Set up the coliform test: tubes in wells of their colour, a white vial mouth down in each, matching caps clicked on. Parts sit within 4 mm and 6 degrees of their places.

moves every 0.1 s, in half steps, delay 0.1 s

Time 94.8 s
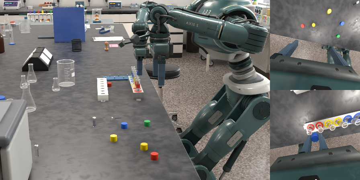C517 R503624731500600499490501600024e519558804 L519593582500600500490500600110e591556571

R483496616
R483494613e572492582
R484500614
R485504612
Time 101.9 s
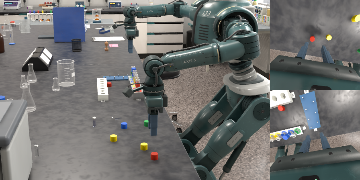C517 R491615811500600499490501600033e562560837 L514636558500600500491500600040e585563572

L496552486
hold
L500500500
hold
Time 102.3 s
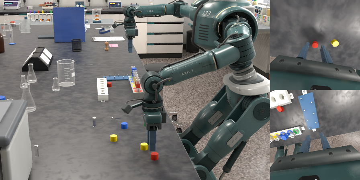C517 R491615811500600500490500600033e562560837 L513643557500600500491500600040e583564572

L502502501
L508510502
L516520504
L514526503
L508528502e494496499
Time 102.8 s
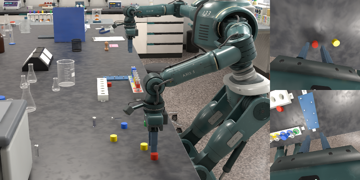C517 R491615811500600500490500600033e562560837 L515646557500600500491500600040e584565572

L502534501e489502503
L497536501e489508503
L502526501e490508502
L500510500
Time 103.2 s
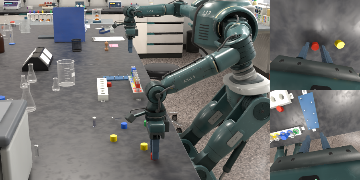C517 R491615811500600500490500600033e562560837 L516653557500600500491500600040e582565573

L500500500
hold
L500500500500500500476
hold
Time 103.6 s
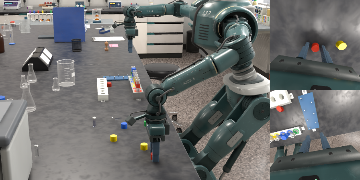C517 R491615811500600500490500600033e562560837 L516653557500600500491500600038e582565573

hold
hold
hold
hold
L500494500
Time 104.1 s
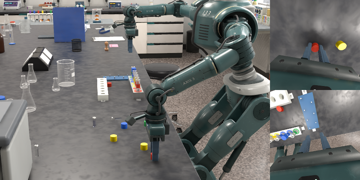C517 R491615811500600500490500600033e562560837 L516653557500600500491500600024e582565573

L499472506
L499450520
L496444550
L494450583
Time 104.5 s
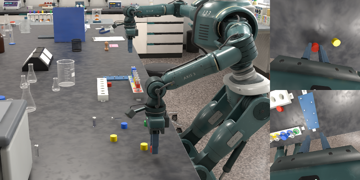C517 R491615811500600500490500600033e562560837 L515643565500600500491500600024e585563572

L493460603
L492470609501500498500
L492474609
L492478609e473492504
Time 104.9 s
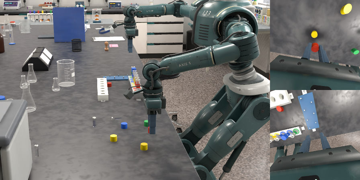C517 R491615811500600500490500600033e562560837 L513637587500600499491501600024e585562572

L491480611e464490503
L490480612
L492482609
L493482610
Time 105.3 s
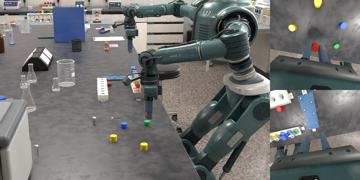C517 R491615811500600500490500600033e562560837 L511632611500600500490500600024e576561574

L492486612
Re501500498 L491486611e428490529
L491486611
L491484611
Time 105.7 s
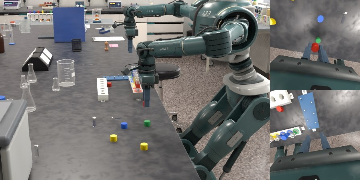C517 R491615811500600500490500600033e562560837 L509630632499600500491500600024e561560580

L492486612501500498500
L490488612
L491488611e422492565
Re500496500 L491488611e426492574
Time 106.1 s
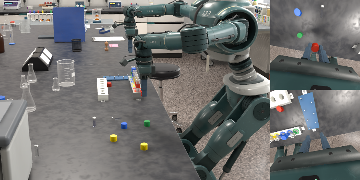C517 R491615811500600500490500600033e562560837 L507627656500600500490500600024e544559592

L491488611e429490578
L490490612
R502504501 L491494611
L491492611500500500500
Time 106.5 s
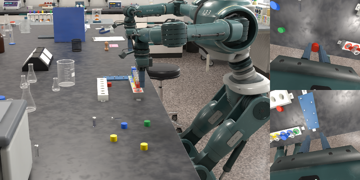C517 R491615811500600500490500600033e562558837 L505625679500600500490500600024e530558610

L491492611
L491492611
L490494612e469496604
L491496611
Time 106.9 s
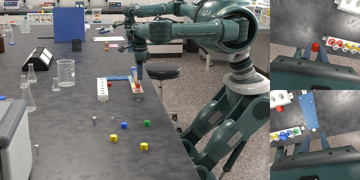C517 R491615811500600500490500600033e562559837 L503623703501600500490500600024e521558631

L491502597
L492506578
L496506546
hold
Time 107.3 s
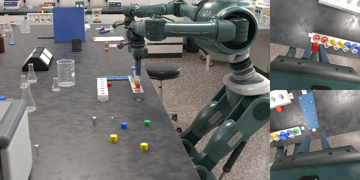C517 R491615811500600500490500600033e562559837 L501624720500600500490500600024e519560647

hold
hold
L499518497
L500536496
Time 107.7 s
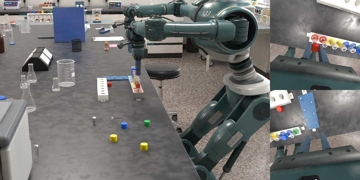C517 R491615811500600500490500600033e562559837 L501627719500600500490500600024e519560647

L500544496
L499538497
L500524500
hold
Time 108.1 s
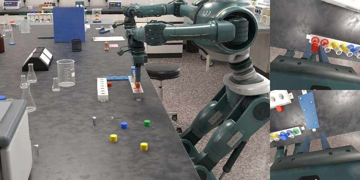C517 R491615811500600500490500600033e562559837 L501633719500600500490500600024e519565647

hold
hold
hold
L500500500500500500510
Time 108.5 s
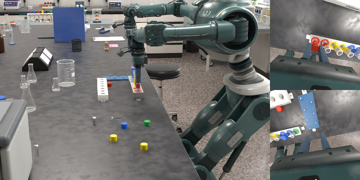C517 R491615811500600500490500600033e562559837 L501633719500600500490500600024e519565647

L500500500500500500509
hold
hold
L500498500
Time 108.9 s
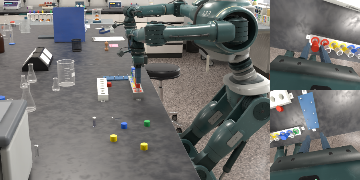C517 R491615811500600500490500600033e562559837 L501633719500600500490500600033e519565647

L500490500
L500482500
L500476500e499482502
L500476500e499482502
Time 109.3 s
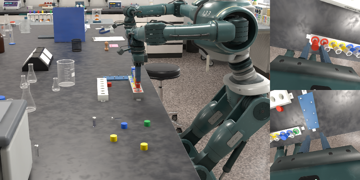C517 R491615811500600500490500600033e562559837 L501630719500600500490500600033e519563647

Le499488502
hold
hold
hold
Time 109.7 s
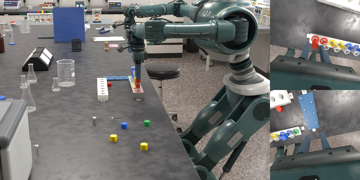C517 R491615811500600500490500600033e562559837 L501628719500600500490500600033e519561647

L500500500500500500476
hold
hold
hold
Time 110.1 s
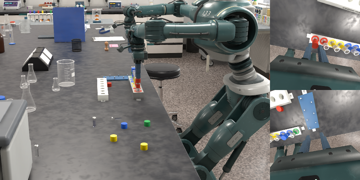C517 R491615811500600500490500600033e562559837 L501628719500600500490500600009e519561647

hold
hold
L500502500
L500508500
L500514500
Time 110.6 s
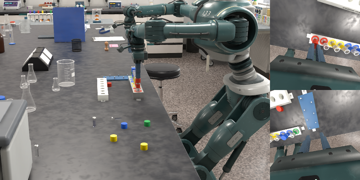C517 R491615811500600500490500600033e562559837 L501629719500600500490500600008e519562647

L500520500
L500526500
L501536498
L502542496
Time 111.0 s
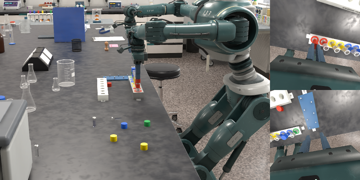C517 R492615811500600500490500600033e562559837 L501630719499600501490499600008e519562647

L502542496
L502534496
L502512496
L502494496
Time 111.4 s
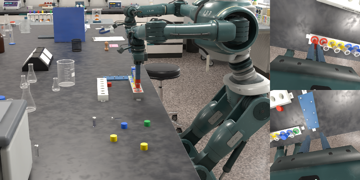C517 R491615811500600500490500600033e562559837 L501629719500600500490500600008e519563647

L501492498
hold
hold
hold
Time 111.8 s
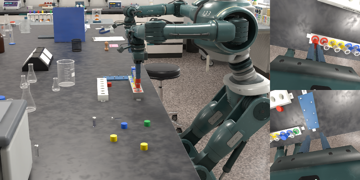C517 R491615811500600500490500600033e562559837 L501629719500600500490500600008e519562647

L500492470500500500525
L501486439
L502488411e510484413
L506498396e518488403
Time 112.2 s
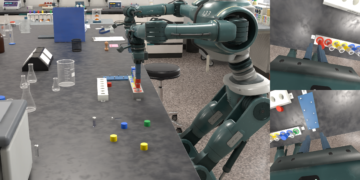C517 R491615811500600500490500600033e562559837 L502626705500600500490500600031e520560636

L505504389e526494396
L503508388e534498398
L503510388e540496404
L504512391
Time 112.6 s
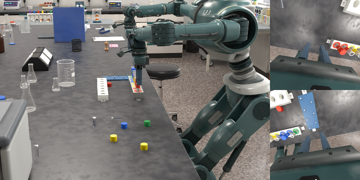C517 R491615811500600500490500600033e562559837 L503628682500600500490500600033e527559614

L504512391
L505512389
L505514389
L505514389e565500430
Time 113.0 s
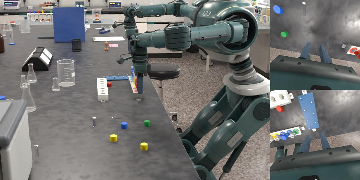C517 R491615811500600500490500600033e562559837 L504631658500600500491500600033e539560596

L504516391500500500500e569498435
L502516390e571500440
L502516390e569504448
L502516390e567504456
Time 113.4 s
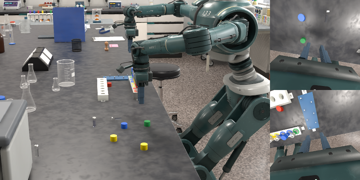C517 R491615811500600500490500600033e562559837 L505634637500600501491499600033e554561584

L504518391e565504462
L504518391
L503518393499498502500
L503518393
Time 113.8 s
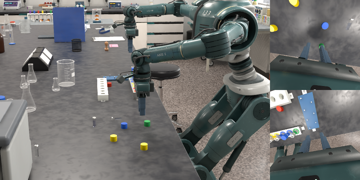C517 R491615811500600500490500600033e562559837 L506637614500600500490500600033e567562577

L504520391
L504520391
L503522393
L502524394
